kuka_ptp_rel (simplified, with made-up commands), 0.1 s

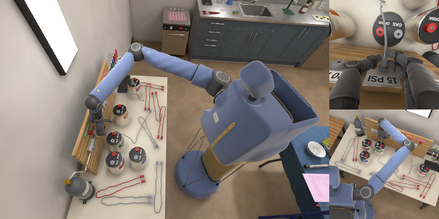R joints 100 41 -113 88 -72 5 62, 861 -337 291, 5 -1 -100, 27 96 0, 10, tips 0 -17 176, 15 14 178, -15 17 178. Torso joints 818. Base. Camera 657 349 1460, -21 -53 -82, -95 29 6

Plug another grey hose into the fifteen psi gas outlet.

PTP_REL {A1 -0.06, A2 -0.15, A3 0.01, A4 -0.47, A5 -0.01, A6 0.14, A7 -0.30}
GRIP(0.0)
